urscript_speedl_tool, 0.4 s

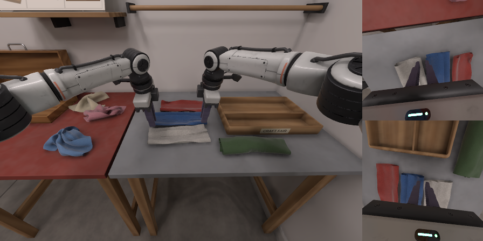R 98 362 504, -3 98 21, 0 21 -98, 18. L -119 364 479, 3 98 20, 0 -20 98, 19. Base. Camera 413, 0 60 80, 100 0 0

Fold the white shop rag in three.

speedl(in_tool([-0.006, 0.029, -0.006, 0.00, 0.00, -0.02]), a=5) # right
rq_move(220) # right
speedl(in_tool([0.006, -0.029, -0.006, 0.00, 0.00, -0.01]), a=5) # left
rq_move(218) # left
set_base([0.028, 0.000, -0.018])
